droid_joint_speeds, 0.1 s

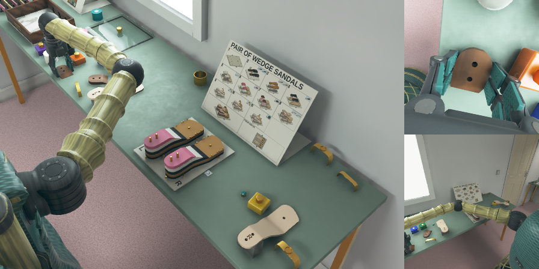R joints 90 42 92 71 -91 -93 -165, 919 -348 18, 0 -1 -100, 23 -97 1, 57. Torso joints 475. Base. Camera -757 -280 1138, 65 -29 -70, -41 -91 0

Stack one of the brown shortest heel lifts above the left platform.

[-0.08, 0.00, 0.28, -0.01, -0.14, -0.19, -0.01, 0.59, 0.026, 0.000, 0.000, 0.00]
